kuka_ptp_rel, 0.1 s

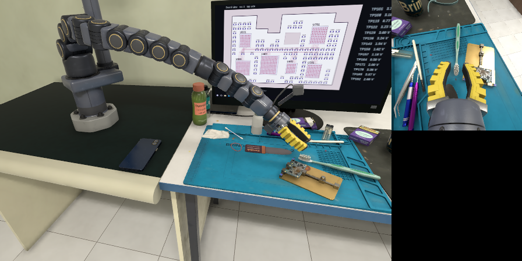R joints -2 34 -19 5 -75 8 -97, 651 309 60, 81 21 -55, 24 -97 -1, 24. Camera 852 -226 395, -66 56 -50, 67 74 -5

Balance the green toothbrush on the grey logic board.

PTP_REL {A1 -2.01, A2 0.03, A3 1.32, A4 -0.02, A5 0.09, A6 -0.26, A7 0.03}
GRIP(22.7)
